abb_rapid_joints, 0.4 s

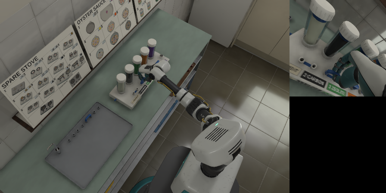R joints 20 37 71 40 -56 -7, 520 -517 84, 2 0 -100, 100 -9 2, 5, tips 15 36 124, 24 55 125, 7 57 125, -10 43 56, -22 42 51. Torso joints 452. Base. Camera 113 361 1485, 20 -47 -86, -86 -51 8
MoveAbsJ [19.8,37.3,70.8,39.6,-56.3,-7.3], vmax, fine, tool0;
g_MoveTo 5.3;
Set_thumb [14.5,35.5,124.1];
Set_index [24.3,55.1,125.1];
Set_middle [6.9,56.5,124.7];
Set_ring [-9.8,43.1,56.1];
Set_little [-21.7,41.5,50.7];
Set_torso [451.6];
Set_base [0.0,0.0,0.0];

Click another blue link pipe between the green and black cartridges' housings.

MoveAbsJ [20.3,36.5,68.5,39.6,-55.0,-8.7], vmax, fine, tool0;
g_MoveTo 0.0;
Set_thumb [18.5,59.5,114.1];
Set_index [20.6,43.1,119.5];
Set_middle [5.0,45.2,119.1];
Set_ring [-9.9,43.3,56.0];
Set_little [-21.0,40.8,51.4];
Set_base [-0.1,0.0,0.0];
